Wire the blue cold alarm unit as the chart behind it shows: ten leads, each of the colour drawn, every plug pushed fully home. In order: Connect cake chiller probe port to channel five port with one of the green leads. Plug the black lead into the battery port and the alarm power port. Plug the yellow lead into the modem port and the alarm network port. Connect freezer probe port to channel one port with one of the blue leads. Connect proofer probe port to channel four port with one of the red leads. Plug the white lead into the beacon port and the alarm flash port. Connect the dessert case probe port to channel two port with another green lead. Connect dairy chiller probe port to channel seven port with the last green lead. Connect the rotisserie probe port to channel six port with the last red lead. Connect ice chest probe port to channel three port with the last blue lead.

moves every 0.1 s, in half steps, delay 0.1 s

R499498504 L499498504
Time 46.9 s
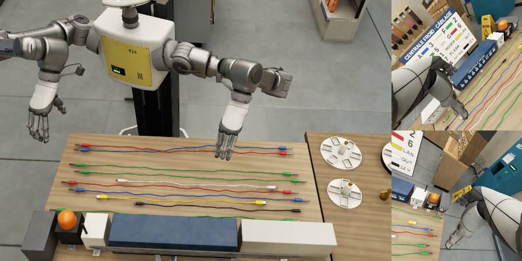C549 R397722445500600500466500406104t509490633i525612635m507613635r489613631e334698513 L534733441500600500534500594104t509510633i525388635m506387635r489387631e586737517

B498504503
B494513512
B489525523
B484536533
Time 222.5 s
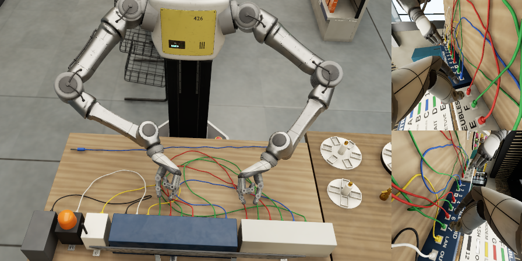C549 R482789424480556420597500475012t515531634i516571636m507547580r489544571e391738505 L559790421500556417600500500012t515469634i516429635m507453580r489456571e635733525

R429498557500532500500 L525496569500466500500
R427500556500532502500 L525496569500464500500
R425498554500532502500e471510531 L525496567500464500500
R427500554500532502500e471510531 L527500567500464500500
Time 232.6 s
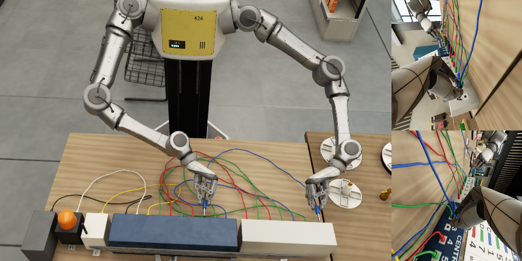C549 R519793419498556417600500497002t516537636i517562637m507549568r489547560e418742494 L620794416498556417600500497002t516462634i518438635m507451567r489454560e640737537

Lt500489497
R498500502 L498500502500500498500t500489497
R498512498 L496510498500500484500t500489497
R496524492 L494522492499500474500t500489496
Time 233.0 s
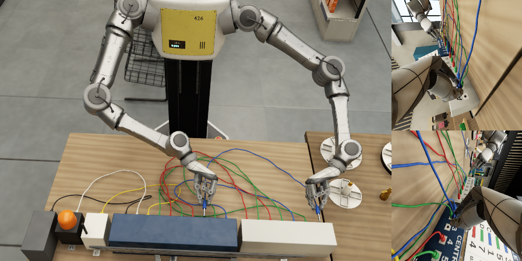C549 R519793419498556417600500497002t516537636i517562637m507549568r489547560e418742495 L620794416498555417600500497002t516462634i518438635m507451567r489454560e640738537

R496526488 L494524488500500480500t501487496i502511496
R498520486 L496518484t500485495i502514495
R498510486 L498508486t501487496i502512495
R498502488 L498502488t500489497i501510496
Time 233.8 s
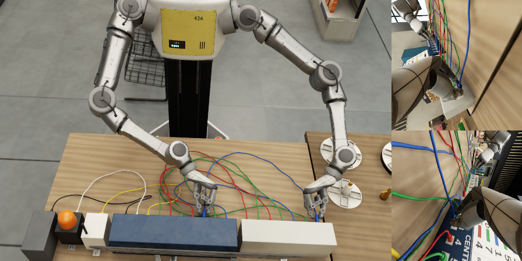C549 R519800413498556417600500497002t516537636i517562637m507549568r489547560e422747496 L620799410505555417599487497002t516462634i517438634m507451567r489454560e636739530

R498498496 Lt500489496
Lt500489496
L498494502t500490497
Lt500490497
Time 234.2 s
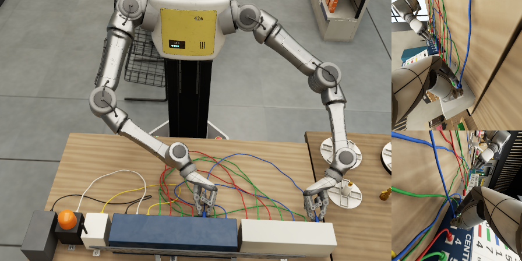C549 R519800411498556417600500497002t516537636i517561637m507549568r489547560e423747496 L620800408505555417599487497002t516462634i517437634m507451567r489454560e635739529

Lt500489497
Lt500489497
R498498498t503520493i503480493 L498498498t500487496i502513496
R498498492t503521492i503480492 L500498492t500486495i502513495
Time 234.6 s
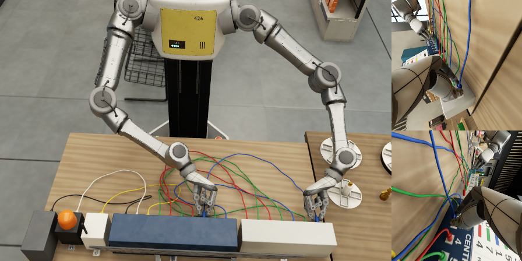C549 R519800411498556417600500497002t516537636i517561637m507549568r489547560e423747496 L620800408505555417599487497002t516462634i517438634m507451567r489454560e635739529

R498498486t503521493 L500498486t501484495i503516494
R498500482t503524491i504476490 L498498482t501481493i504519492
R498500478t504528489i505473488 L498500480t501477491i504522490
R498500480t504531487i505470486 L498500480t502474489i504525488
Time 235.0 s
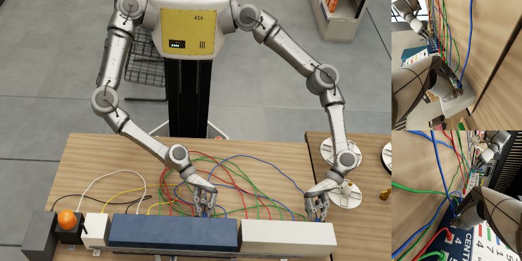C549 R519800409498556417600500497001t516538635i520561637m507549568r489547560e424747495 L620800406505555417599487497001t517462634i520438635m507451567r489454560e633740526

R498502476t505534485i503467483 L498502478t502472488i502528486
R497502472t506537483i506464481 L497502474t503469486i504531484
R495500468t505539482i507463480 L497500468t504468485i506529485
R495500470t505539482 L497502470t504468485
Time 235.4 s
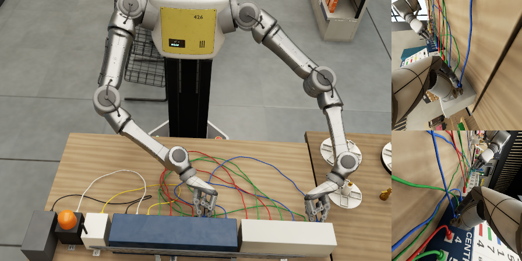C549 R519800407498556417600500497001t516538635i518561636m507549568r489547560e426747495 L620800404505555417599487497000t517461633i518438634m507451567r489454560e630741523

R498500476t505539482 L498500478t503469485
R498500476t505539481 Lt504469485
Rt505540481 Lt504469485
Rt505540481 Lt504469486
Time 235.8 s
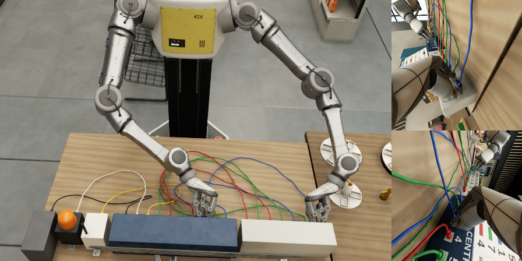C549 R519800405498556417600500497001t516537635i517560636m507549568r489547560e428746495 L620800402505555417599487497000t517460633i517438634m507451567r489454560e627741520

Rt505540481 Lt504469486
R496500484t505540481 L498502486t504469486
R496500496t505540481 L498502496t504469485
R496500500t502521493i503480492 L498502502t502484494i503516494
R496500500t500499500i500499500 Lt500499500i500501500
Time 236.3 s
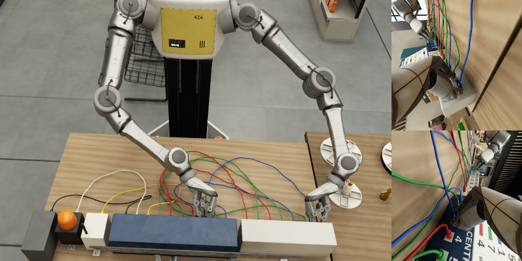C549 R519800406498556417600500497001t516537635i517560636m507549568r489547560e427746495 L620800403505555417599487497000t517460633i517438634m507451567r489454560e629741521

Ri501500500 Lt500500499i500499500
Rt500499500i500500499 Lt500500499
Ri500500499 Li500500499
Rt500499500 L496498502t500500501i500499500
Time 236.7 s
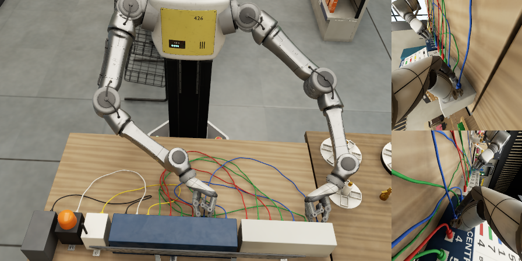C549 R519800405498556417600500497004t516535635i517563636m507549568r489547560e426747495 L620800402505555417599487497004t516463633i517436635m507451567r489454560e629741522

Rt500496499i500504499m500500501 Lt499504500i499495500m500500501
Rt499494499i499508499m500500502r500498505 Lt499507501i499493501m500500502r500502505
Rt499494499i499511499m500499507r500497507 Lt499507501m500500506r500503507
Rt499497500i499506500m500499505r500499506 Lt499504501i499495501m500501506r500502508
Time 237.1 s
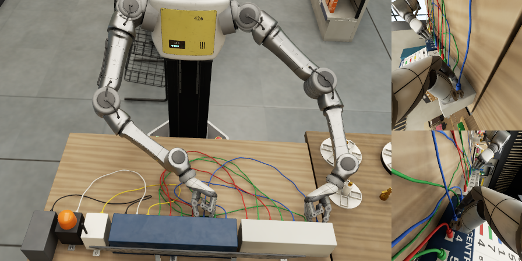C549 R519800405498556417600500497011t515531635i517568635m507548569r489546563e426747495 L620800402505555417599486497011t516468634i517432634m507451569r489455563e630741522

Rm499499507r500499506 Lt500501500i499495501m500502508r500501506
Ri499504501m499500506r500499505 Li499494501m500501506r500500504
R502492506t500501500m500500505 L496490508m500500505
R500480514 L496478514i499494501
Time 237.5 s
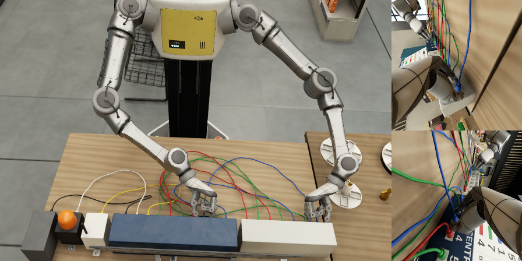C549 R518800405498556417600500497013t515529635i516570635m507547578r489544570e426747495 L620800402505555417599487497013t515470634i516430635m507453578r489457570e630741523

R501464530500502500500i499504501m500500502e486470488 L497466528500498500500m500500502
R501454550500508500500i500499500e480462486 L497454548500494502500i500501500
R498450574500512500500 L497450570500488506500i500503499
R494450590502514500500 L496450588500486508500
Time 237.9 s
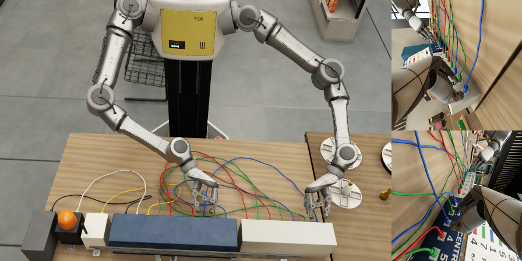C549 R519792413495556417600500493014t515530635i516573636m507547580r489544571e421741493 L620793410508555417599488501015t515470634i516426636m507453580r489456571e637736530

R484458598502518500500 L490456596500484508500i500502500
R472466601502518500500i500499500 L484466598500484508500
R462476599502518500500e470502511 L478474598500484508500
R456480599502520500500e472504511 L474478601500484508500
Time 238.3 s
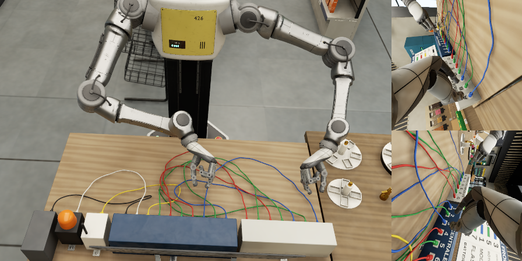C549 R515784435485557419598499481013t515530635i516572636m507547580r489544571e413738494 L618784431515556419599493513014t515470634i516428636m507453580r489456571e650726551

R456484595502520502500 L474482597500482508500
R458486589502518502500 L476486591500482508500
R464488575502516500500 L480488578500486506500
R469490561502512500500 L483490562500490504500
